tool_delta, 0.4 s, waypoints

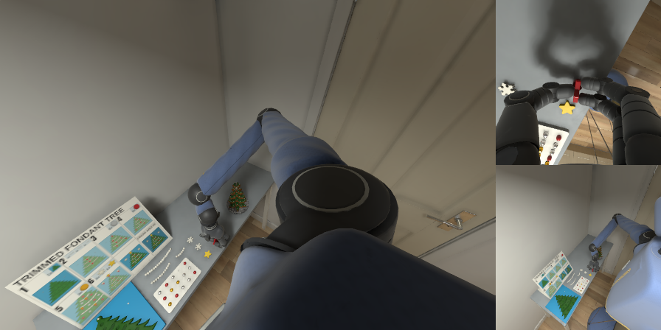R -164 872 357, 0 100 -1, 96 0 -27, 6, tips 0 -17 159, 15 12 161, -15 10 161. Base. Head -55 43. Camera 899, 0 68 73, 100 0 0

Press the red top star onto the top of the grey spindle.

R500500500500500500494t500507496i500495497m500494496 B500500500
